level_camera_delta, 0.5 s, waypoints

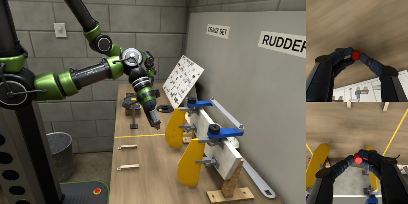R 21 359 568, 31 95 8, -30 2 96, 8, tips 0 -13 145, 12 11 146, -12 13 146. L -6 495 1295, -2 100 -5, 38 6 92, 9, tips 0 13 145, 12 -15 147, -12 -12 146. Base. Camera 539, 1 43 90, 100 -3 0

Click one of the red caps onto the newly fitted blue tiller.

R598420473494502504492t500517492i500490496m500482491 L532423408519519477491t500481491i500518493m500514494 B500500500
